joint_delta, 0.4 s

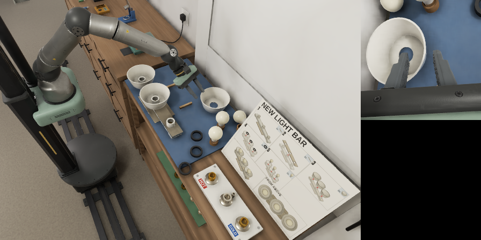R joints 46 38 22 88 -66 30 -79, 616 -419 124, 38 -55 -75, -93 -23 -30, 34. Torso joints 473. Base. Camera 150 -1098 953, 30 55 -78, 88 -47 1

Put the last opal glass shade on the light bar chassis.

R483544470475468474532500
